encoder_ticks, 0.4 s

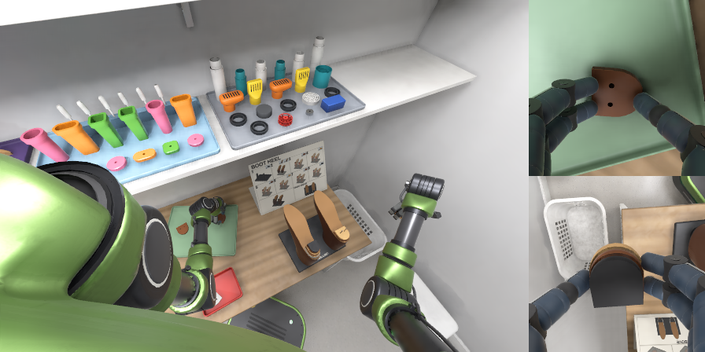R joints 9 20 92 159 78 32, 623 -343 1101, 0 0 -100, -74 67 0, 40, tips 0 -29 145, 12 28 146, -12 28 146. L joints 35 -4 79 34 -47 124, 424 404 849, 0 0 -100, 100 -7 0, 30, tips 0 23 146, 12 -24 147, -12 -24 147. Torso joints 832. Base. Head 22 54. Camera 101 27 1828, 54 22 -81, 37 -93 0
2147,2272,3095,3854,2931,2408,40,0,-29,145,12,28,146,-12,28,146,2444,1999,2951,2430,1514,3461,30,0,23,146,12,-24,147,-12,-24,147,832,0,0,2048,2296,2666

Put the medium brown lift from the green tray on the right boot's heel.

2147,2272,3096,3854,2931,2408,26,0,-15,142,12,16,143,-12,16,143,2368,1944,3138,2396,1382,3506,16,0,6,139,12,-10,143,-12,-10,143,832,0,0,2048,2294,2666
